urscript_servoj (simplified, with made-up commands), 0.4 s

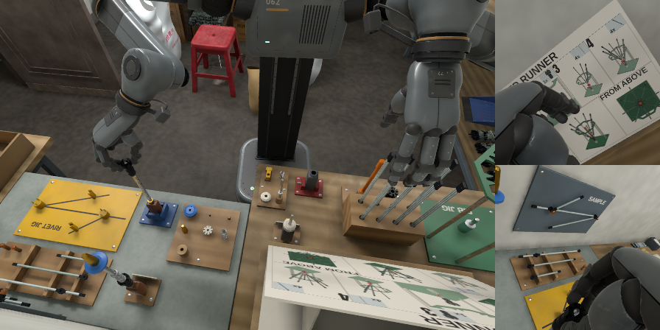R joints 67 96 -73 127 54 -85 113, 546 -382 279, 8 -2 -100, 53 -85 6, 18, tips 17 30 123, 25 64 124, 6 64 124, -13 42 56. L joints 69 60 -39 115 63 -97 60, 590 143 429, 0 0 -100, -100 0 0, 96, tips 17 13 122, 29 -106 123, 6 -107 125, -18 -107 121. Torso joints 639. Base. Camera 887 -69 778, -58 -6 -82, -8 100 -1
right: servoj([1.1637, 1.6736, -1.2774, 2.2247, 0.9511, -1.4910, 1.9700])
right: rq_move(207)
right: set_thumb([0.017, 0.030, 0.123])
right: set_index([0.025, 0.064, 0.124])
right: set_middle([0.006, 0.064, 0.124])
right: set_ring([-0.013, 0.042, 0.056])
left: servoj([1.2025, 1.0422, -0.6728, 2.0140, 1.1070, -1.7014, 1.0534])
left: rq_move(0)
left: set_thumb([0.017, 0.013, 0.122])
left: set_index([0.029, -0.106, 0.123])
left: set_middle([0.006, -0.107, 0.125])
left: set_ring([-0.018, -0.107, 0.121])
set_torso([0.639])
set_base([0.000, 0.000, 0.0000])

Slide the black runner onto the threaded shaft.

right: servoj([0.9323, 1.8167, -1.3495, 2.3066, 0.5736, -1.0587, 2.3417])
right: rq_move(246)
right: set_thumb([0.018, 0.041, 0.120])
right: set_index([0.024, 0.058, 0.122])
right: set_middle([0.006, 0.060, 0.123])
left: servoj([1.2024, 1.0409, -0.6743, 2.0099, 1.1059, -1.6994, 1.0510])
set_base([0.000, 0.000, -0.0002])
